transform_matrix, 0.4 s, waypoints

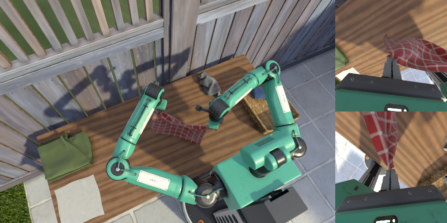R 356 36 1157, -2 0 -100, 78 -62 -1, 1. L 546 273 1182, -1 1 -100, -64 -77 0, 2. Base. Camera 34 459 2326, 39 -19 -90, -43 -90 1
right matrix: 0.622 0.783 -0.015 0.356 0.783 -0.622 0.004 0.036 -0.007 -0.014 -1.000 1.157; gripper: 0.001
left matrix: 0.769 -0.640 -0.011 0.546 -0.639 -0.769 0.006 0.273 -0.013 0.002 -1.000 1.182; gripper: 0.002
base: 0.000 0.000 0.000

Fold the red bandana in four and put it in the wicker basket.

right matrix: 0.615 0.788 -0.008 0.366 0.788 -0.615 0.003 0.025 -0.003 -0.008 -1.000 1.131; gripper: 0.002
left matrix: 0.763 -0.646 -0.004 0.562 -0.646 -0.763 0.006 0.262 -0.007 -0.002 -1.000 1.156
